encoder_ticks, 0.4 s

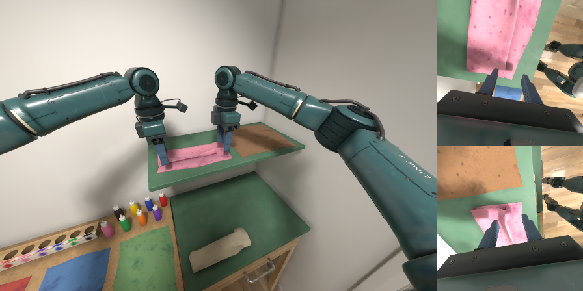R joints 100 23 -81 68 96 -104 -53, 551 -128 1212, 0 5 -100, -98 -17 -1, 49. L joints 104 20 -86 76 102 -99 -23, 514 68 1211, 0 -5 -100, -99 -17 1, 49. Torso joints 508. Base. Head -12 30. Camera 118 -19 1461, 85 -18 -50, -21 -98 0
3186,2313,1130,2826,3139,869,1444,49,3226,2275,1073,2911,3208,921,1791,49,508,0,0,2048,1912,2390

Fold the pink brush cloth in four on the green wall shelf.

3187,2287,1130,2782,3126,882,1417,34,3235,2255,1057,2865,3199,934,1759,34,506,0,0,2048,1912,2391
